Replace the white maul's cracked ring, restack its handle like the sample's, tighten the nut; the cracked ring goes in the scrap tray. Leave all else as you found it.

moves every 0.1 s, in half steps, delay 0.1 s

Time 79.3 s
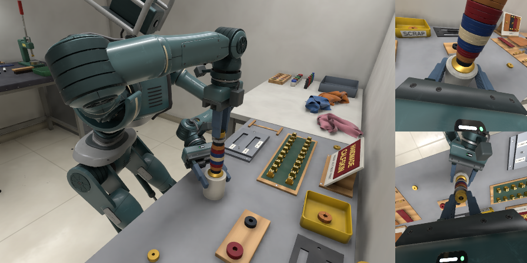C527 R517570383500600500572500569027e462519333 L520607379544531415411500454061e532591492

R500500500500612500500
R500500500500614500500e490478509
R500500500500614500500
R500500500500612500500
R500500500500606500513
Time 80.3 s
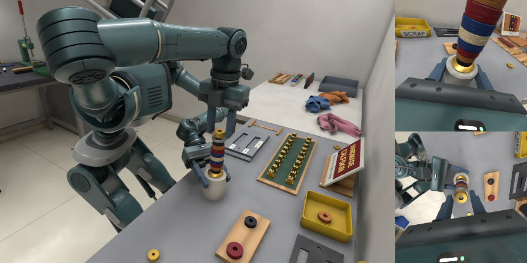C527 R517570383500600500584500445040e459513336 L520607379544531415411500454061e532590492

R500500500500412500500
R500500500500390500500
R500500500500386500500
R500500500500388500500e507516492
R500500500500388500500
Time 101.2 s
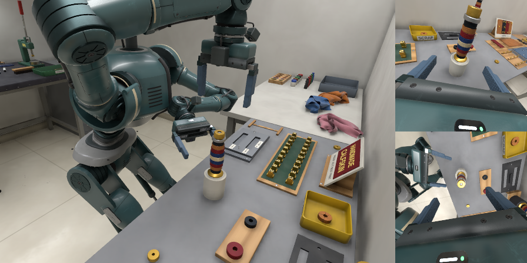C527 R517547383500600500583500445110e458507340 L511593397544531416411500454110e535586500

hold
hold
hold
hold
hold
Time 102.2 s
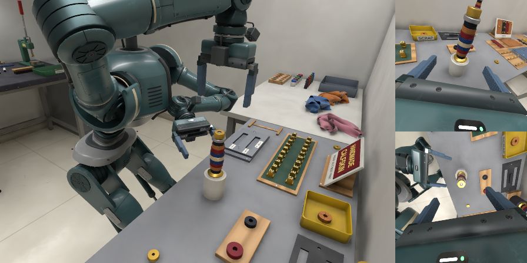C527 R517547383500600500583500445110e458507340 L511593397544531416411500454110e535586500

done
